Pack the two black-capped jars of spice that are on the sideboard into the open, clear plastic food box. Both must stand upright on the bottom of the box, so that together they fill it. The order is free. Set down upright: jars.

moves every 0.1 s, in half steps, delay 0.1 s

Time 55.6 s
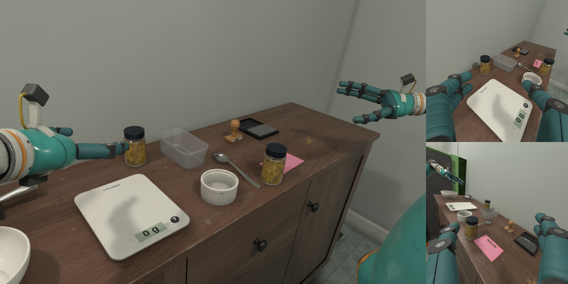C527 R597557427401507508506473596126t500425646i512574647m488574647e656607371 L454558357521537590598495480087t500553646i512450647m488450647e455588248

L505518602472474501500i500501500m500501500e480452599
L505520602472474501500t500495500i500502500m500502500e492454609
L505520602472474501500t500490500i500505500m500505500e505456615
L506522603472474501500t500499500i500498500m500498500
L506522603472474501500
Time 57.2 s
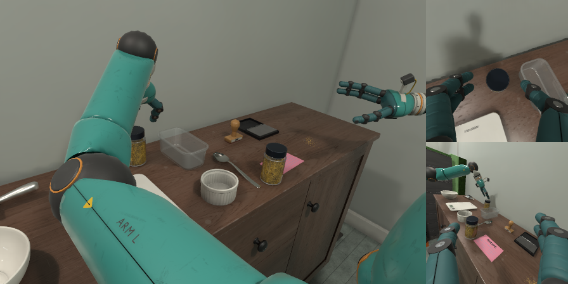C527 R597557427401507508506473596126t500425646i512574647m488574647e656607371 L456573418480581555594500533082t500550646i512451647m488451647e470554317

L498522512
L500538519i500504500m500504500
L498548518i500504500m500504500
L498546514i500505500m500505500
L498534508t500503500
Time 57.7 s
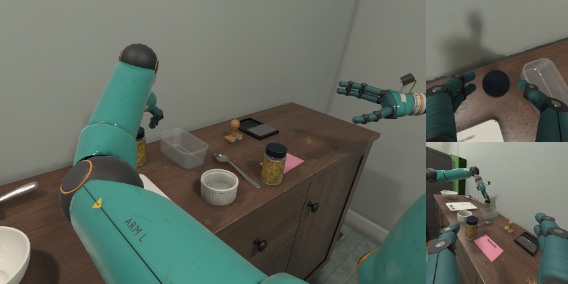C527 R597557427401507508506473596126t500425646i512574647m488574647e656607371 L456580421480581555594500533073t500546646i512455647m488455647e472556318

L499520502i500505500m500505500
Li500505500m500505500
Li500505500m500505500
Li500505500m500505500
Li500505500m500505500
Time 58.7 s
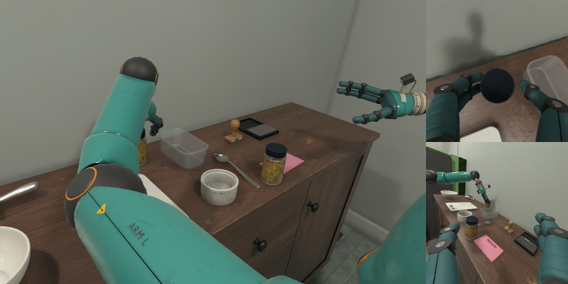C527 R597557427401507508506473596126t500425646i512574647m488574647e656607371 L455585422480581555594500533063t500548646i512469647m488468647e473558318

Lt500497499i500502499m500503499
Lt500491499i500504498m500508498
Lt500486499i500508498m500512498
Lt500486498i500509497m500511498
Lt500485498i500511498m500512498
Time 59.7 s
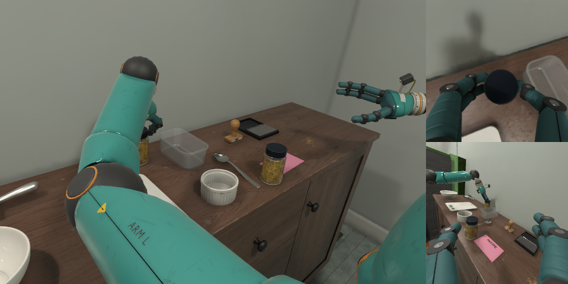C527 R595558427401509510507475596121t500430646i512568647m488568647e656607371 L456585422480581555594500533046t500539645i512477647m488475646e473558318

R454510479484520478500t500507499i500490499m500490499 L501430498
R455510483482522477500t500506500i500489500m500489500 L515418505500504500500
R458510488482522477500t500506500i500495500m500495500 L531418514500506500500
R458510499482522477500t500506500i500495500m500495500 L559442526500508500500
R456512511482522477500t500503500i500499500m500499500 L580472532500508500500
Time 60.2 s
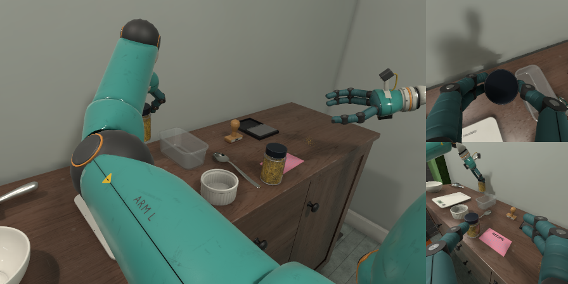C527 R584561422409532525522487597092t500443646i512552647m488552647e663602371 L459566423482581556595500530046t500539645i512478646m488475647e476547322

R451512514482520477500t500500501i500495500m500495500 L583494535500506500500
R447512508482520477500t500501500i500498500m500498500e491444560 L577502534500506500500
R444512498482522477500t500501500 L558504523
R440512489482522477500t500508500i500495500m500495500 L537502514502502501500
R439512480482522477500t500503500i500500501m500500501 L516500507
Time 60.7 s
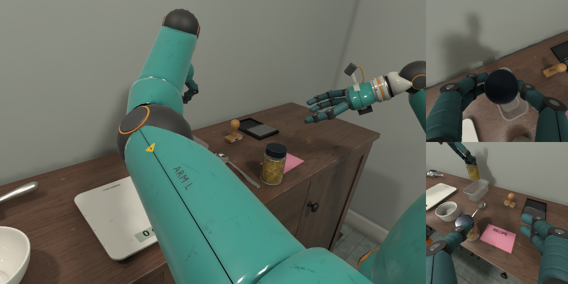C527 R570565425424556535539496592085t500447646i512549646m488549646e663586386 L479563432486581556597500524046t500539645i512478646m488475647e486542329

R439514474482522479500t500504500i500498500m500498500e457416568
R443514469482522479500t500499500i500502500m500502500e441420565
R447516462482522477500e426428560 L501500498
R460516449482522477500
R472518438482520479500e426450539
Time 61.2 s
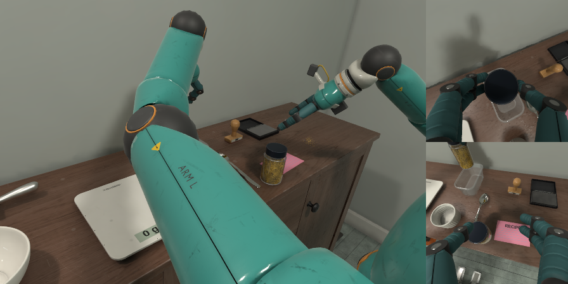C527 R555569417446575538557500582080t500450646i512548647m488548647e649564405 L481563433486581557597500524046t500539645i512478646m488475647e487543330

R481516448485516482500e438458528 L500500500
R488510465490512486500e454466519
R494506481494506492500e478478510
R498502493496502499500e493494502
hold
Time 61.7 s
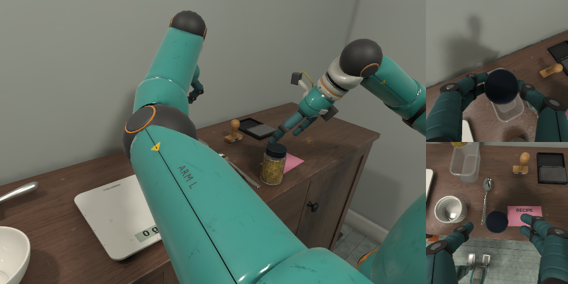C527 R551573406464586535568499573081t500450646i512548647m488548647e635554411 L481564433486581557597500524046t500539645i512478646m488475647e488543330

hold
hold
hold
R497516503t500506500i500495500m500495500e511494497 L497508510498500499500
R493532508e518490495 L493518521494500498500
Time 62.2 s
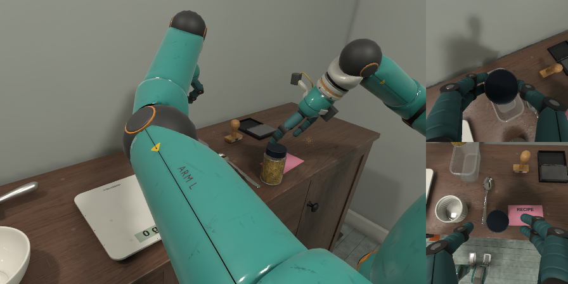C527 R551573405463586535568500573081t500450646i512548647m488548647e635554412 L481564433486581557597500524046t500539645i512478646m488475647e487543330

R491546510i500495500m500495500e514504496 L494530523492500498500
R493552508i500495500m500495500 L496542518494500498500
R494544504i500495500m500495500 L497556510496500499500
R496528501t500501500i500495500m500495500 L497560503
R498514499t500504500i500495500m500495500 L500554500
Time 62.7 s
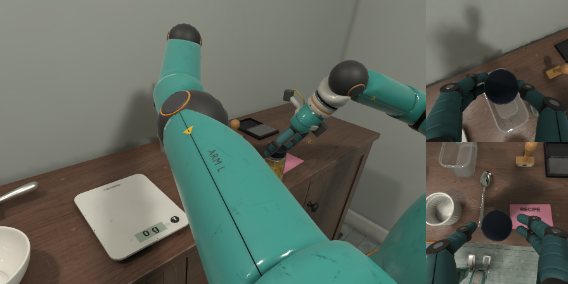C527 R549584408463586534568500573068t500456646i512541647m488541647e638556410 L480574437488584553597499524046t500539645i512478646m488475647e497539334

Rt500504500i500495500m500495500 L500542500
Rt500504500i500495500m500495500 L502528501
R502500501t500505500i500495500m500495500 L501520498
Rt500505500i500495500m500495500 L501510498
Rt500505500i500495500m500495500
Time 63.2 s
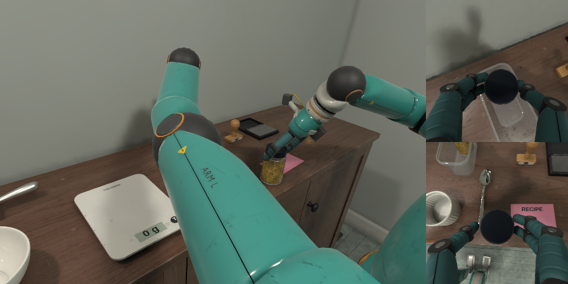C527 R549586408463586534568500573057t500461646i512534647m488534647e638557410 L480584437487584553597499524046t500539645i512478646m488475647e495547333

Rt500505500i500495500m500495500
Rt500505500i500499500m500495500
Rt500503499i500498499m500498499
Rt500509498i500493499m500494499
R500498500t500514496i500488497m500489497 Lt500489498i500509497m500509497
R500488500t500516496i500487497m500487497 Lt500496500i500503499m500503499
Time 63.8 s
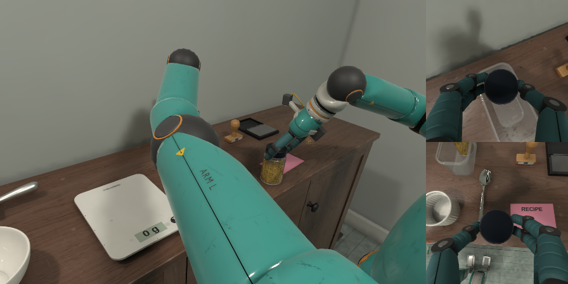C527 R549586408463586534568500573048t500466646i512531647m488530647e638557410 L480584437488584553597499524046t500539645i512478646m488475647e495547333

R498472499t500516496i500486497m500487497 L500500500t500501500i500499500m500499500
R498450499i500487497 Lt500502500i500498500m500498500
R498430499 L500496500t500503500i500497500m500497500
R491416503500498500500 L501482496t500504500i500496500m500496500
R479412508500496500500e467446510 L502460492t500511500i500480500m500482500
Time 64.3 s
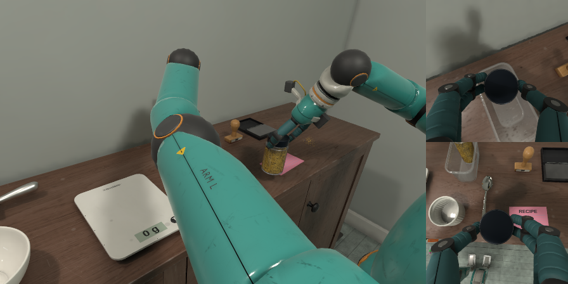C527 R548576407463586535568500573046t500467645i512530646m488529646e636553411 L480584437487584553597499524051t500542645i512475647m488473646e495547333

R454422512498494499500e452438512 L499436483t500513500i500477500m500479500e480486491
R432438520500494500500e434452510 L495418471501500498500t500501500i500491500m500492500e467486485
R416462525500494500500e419480509 L483426448501498498500t500504500i500491500m500492500
R410478530500496500500 L470438429502496501500t500512500i500487500m500487500
R406490530500494500500 L461460414502494501500t500520500i500479500m500479500
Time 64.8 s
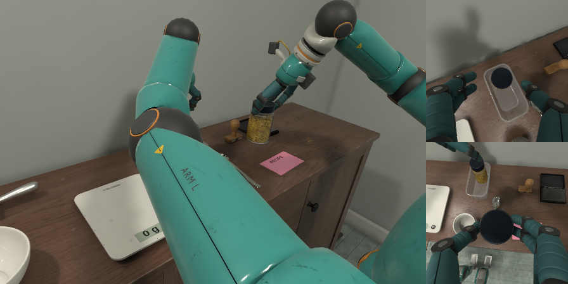C527 R534558412462587532565500576046t500467645i512530646m488529646e620541414 L479567430488584553597499525077t500551645i512457647m488456647e486544329

R406492530501494503500 L456472408502494501500t500518500i500474499m500475499
R406498530501494503500 L453478405502492501500t500509500i500482499m500482499
R407500528 L453478407502492501500t500504500i500490499e438526438
R411504528501496503500 L454480409502494501500t500505499e448522441
R420504525501496503500 L458482417500494500500t500503500m500499500e455516443
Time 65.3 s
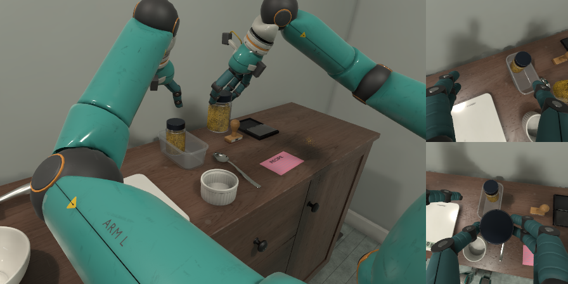C527 R508556420461587530561500579046t500467645i512530646m488529646e597541413 L467558405482582555595500531126t500572646i512427647m488427646e466552312

R441504519 L470484438500496500500
R462504513502498501500 L481492460
R482502509 L490494480
hold
R500500500
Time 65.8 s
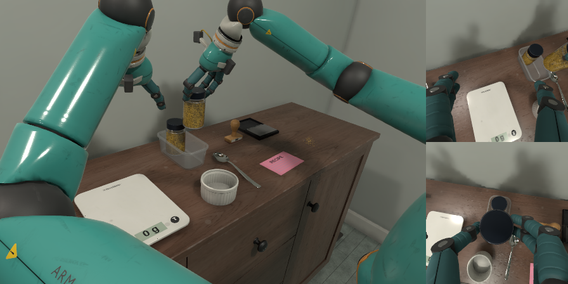C527 R494557424460587530559500581046t500467645i512530646m488529646e585539409 L460554391480581555594500533126t500575646i512426646m488426646e458554302

L499502502500498500500
L500502500
hold
R499502497
R495510496
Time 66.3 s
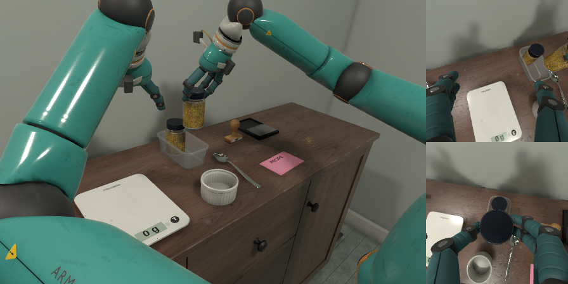C527 R494557425460586530559500581046t500467645i512530646m488529646e585540409 L459554390480581555594500534126t500575646i512426647m488426646e458554302

R491522495497500501500
R493538496496500501500
R495552496496500499500
R496560499
R499562502
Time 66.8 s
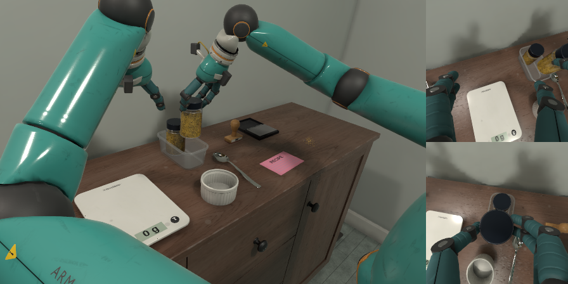C527 R492565423460587528559501581046t500467645i512530646m488529646e585544409 L459555390480581555594500534126t500575646i512426647m488426646e458554302

R499562504
R499558504
R497548501
R497536501
R499524502
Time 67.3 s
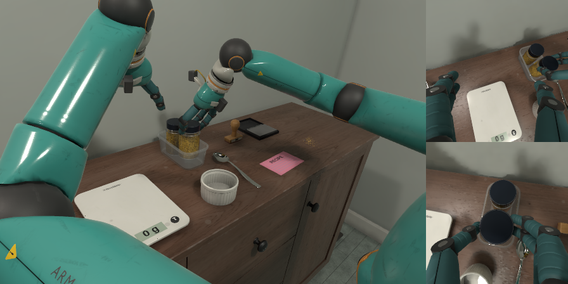C527 R492581424460587528559502581046t500467645i512530646m488529646e587552410 L459555390480581555594500534126t500575646i512426647m488426646e458554302

R502518501
hold
R500502500
R500502500
hold
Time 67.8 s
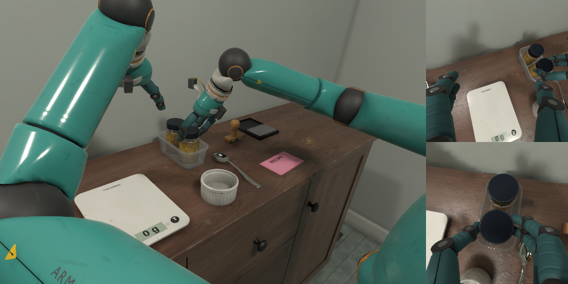C527 R492585424460587528559502581046t500467645i512530646m488529646e588554410 L459554390480581555594500534126t500575646i512426647m488426646e458554302

Rt500512498i500490498m500491498
Rt500504499i500497499m500497499
R500500500t500499500i500501500m500501500
Rt500498500i500502500m500502500
R500496500t500497500i500503500m500503500
R503482499t500496500i500504500m500505500
R506462496t500489500i500513500m500514500
R514436490t500487500i500516500m500517500 L500498500
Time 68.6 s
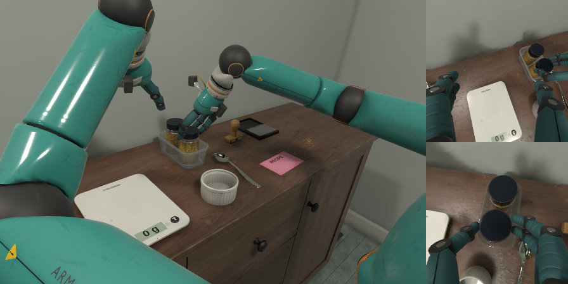C527 R492582424460587528559501581055t500461645i512534646m488534646e588553410 L459555390480581555594500534126t500575646i512426647m488426646e458554302

R523418482t500499500i500504500m500504500
R537414470502500501500t500496500i500506500m500507500
R553424460t500489500i500512500m500512500
R563436455t500479500i500522500m500522500
R564450453503500499500t500474500i500526500m500526500
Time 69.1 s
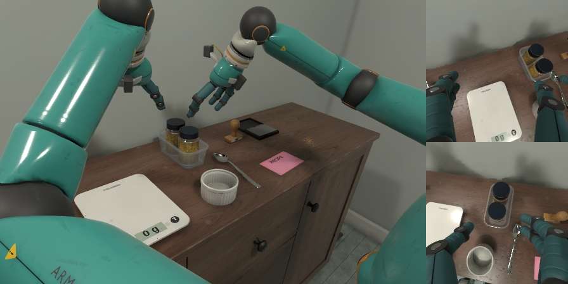C527 R502562416459587529559501581087t500447646i512551647m488552647e592544412 L459554390480581555594500534126t500575646i512426647m488426646e458554302

R548466463t500484501m500518500
R531480474t500493500
R516492489t500496499
R506498496t500498499
hold
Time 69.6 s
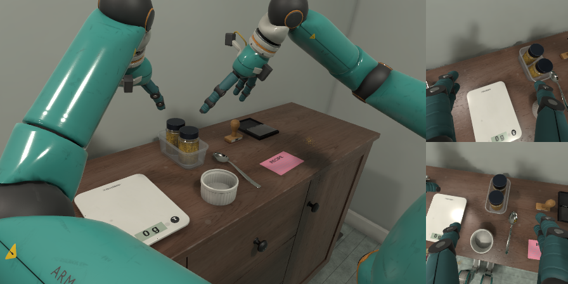C527 R512555409459586530559500581126t500426646i512574647m488574647e599540413 L459554390480581555594500534126t500575646i512426647m488426646e458554302

hold
hold
hold
hold
hold
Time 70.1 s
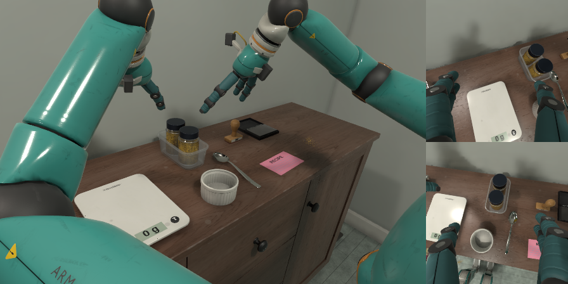C527 R512555409460587530559500581126t500425646i512574647m488574647e599540413 L459554390480581555594500534126t500575646i512426647m488426646e458554302

hold
hold
hold
hold
hold
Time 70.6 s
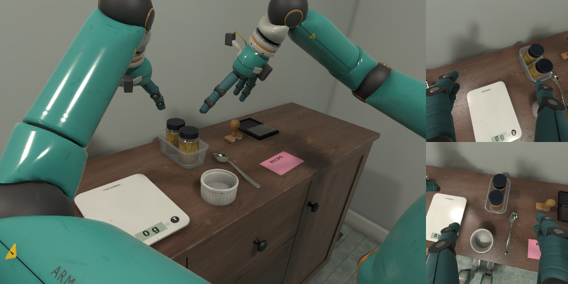C527 R512555409460587530559500581126t500425646i512574647m488574647e599540413 L459554390480581555594500534126t500575646i512426647m488426646e458554302

done
